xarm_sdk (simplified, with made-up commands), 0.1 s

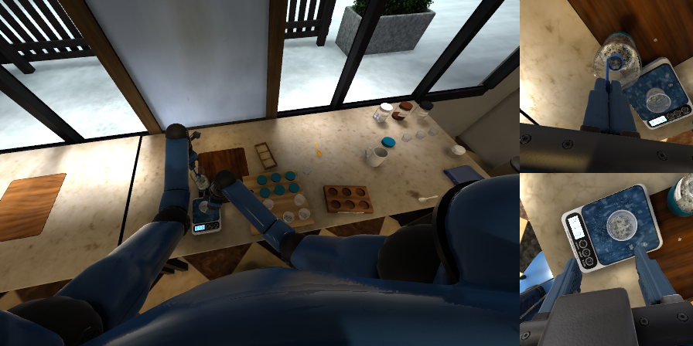R 460 139 159, 7 42 -91, 98 -18 0, 66. L 643 210 208, 8 8 -99, -73 -67 -11, 6. Base. Head -10 57. Camera 99 -13 922, 53 -10 -84, -18 -98 0
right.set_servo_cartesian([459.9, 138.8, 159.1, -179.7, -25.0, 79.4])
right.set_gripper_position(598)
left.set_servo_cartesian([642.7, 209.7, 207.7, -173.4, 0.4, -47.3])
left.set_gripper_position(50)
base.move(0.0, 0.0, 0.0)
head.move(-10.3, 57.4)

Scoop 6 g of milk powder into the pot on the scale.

right.set_servo_cartesian([460.0, 138.9, 159.0, -179.7, -25.0, 79.4])
left.set_servo_cartesian([647.1, 203.7, 173.4, -170.6, 4.7, -47.2])
left.set_gripper_position(0)
base.move(0.1, 0.0, 0.0)
head.move(-10.3, 57.3)
